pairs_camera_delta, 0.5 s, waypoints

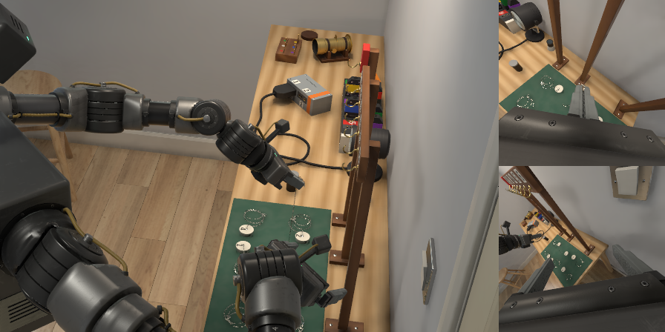R 115 184 1457, 46 6 89, 68 62 -40, 110. L 110 38 1904, 64 43 63, 36 56 -75, 2. Camera 2112, 6 -81 -58

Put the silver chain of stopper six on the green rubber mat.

R: position x=-4 y=+55 z=+39 | L: position x=-3 y=+55 z=+40 grip=-2
